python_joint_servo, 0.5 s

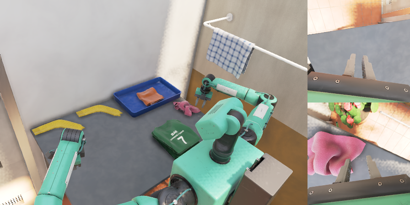R joints 85 81 -87 95 -90 84 -107, 535 -561 73, 7 4 -100, -85 -52 -8, 36. L joints 118 73 -108 118 -86 87 -67, 510 388 179, 17 0 -99, 92 -35 16, 16. Torso joints 537. Base. Camera -193 639 1100, 56 -57 -61, -66 -75 9
right.servo_j([1.488, 1.408, -1.513, 1.657, -1.562, 1.466, -1.873])
right.gripper.move(0.036)
left.servo_j([2.059, 1.282, -1.884, 2.054, -1.498, 1.519, -1.172])
left.gripper.move(0.016)
torso.move(0.537)
base.move(0.000, 0.000, 0.000)

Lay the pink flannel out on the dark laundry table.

right.servo_j([1.455, 1.398, -1.528, 1.605, -1.573, 1.449, -2.063])
